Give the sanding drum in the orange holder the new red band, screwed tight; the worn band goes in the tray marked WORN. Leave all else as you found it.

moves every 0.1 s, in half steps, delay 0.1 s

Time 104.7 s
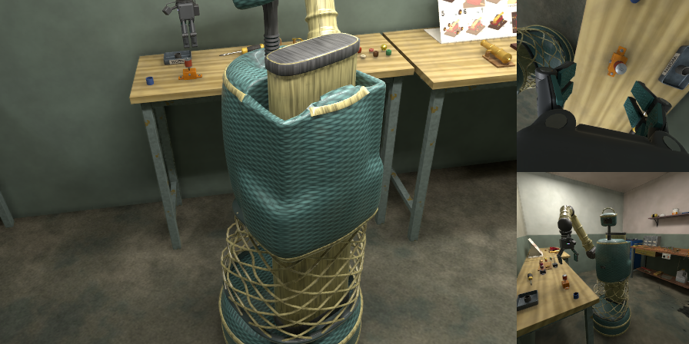C535 R424653691500600500481500598090e536554670

hold
hold
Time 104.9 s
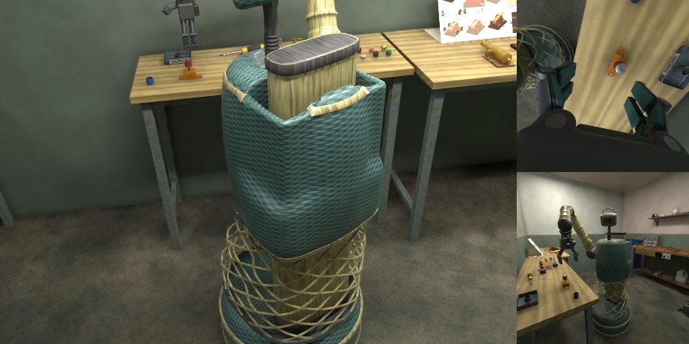C535 R424653691500600500481500598090e536554670

done
